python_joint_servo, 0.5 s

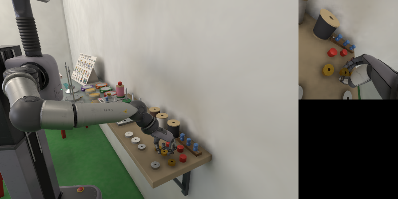R joints 84 64 85 91 -117 -50 43, 586 -286 26, 0 0 -100, 100 -8 0, 21, tips 13 22 104, 20 55 105, 5 55 105, -8 34 52. Torso joints 760. Base. Camera 491 -835 462, 7 92 -38, 100 -7 -1
arm.servo_j([1.475, 1.110, 1.481, 1.583, -2.047, -0.872, 0.749])
arm.gripper.move(0.021)
arm.move_thumb(0.013, 0.022, 0.104)
arm.move_index(0.020, 0.055, 0.105)
arm.move_middle(0.005, 0.055, 0.105)
arm.move_ring(-0.008, 0.034, 0.052)
torso.move(0.760)
base.move(0.000, 0.000, 0.000)

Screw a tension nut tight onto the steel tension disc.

arm.servo_j([1.481, 1.119, 1.522, 1.593, -2.028, -0.915, 0.724])
arm.gripper.move(0.006)
arm.move_thumb(0.014, 0.034, 0.101)
arm.move_index(0.019, 0.049, 0.104)
arm.move_middle(0.005, 0.049, 0.103)
arm.move_ring(-0.008, 0.034, 0.049)
torso.move(0.758)
